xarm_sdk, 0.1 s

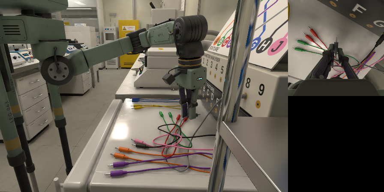R 719 -95 77, 10 5 -99, 51 -86 0, 11. Base. Camera 638 -609 309, -12 94 -33, 99 13 0
arm.set_servo_cartesian([719.3, -95.4, 77.2, 179.7, -6.2, 30.6])
arm.set_gripper_position(75)
base.move(0.0, 0.0, 0.0)

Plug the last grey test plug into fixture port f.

arm.set_servo_cartesian([729.9, -92.3, 84.2, 180.2, -6.3, 12.6])
arm.set_gripper_position(0)
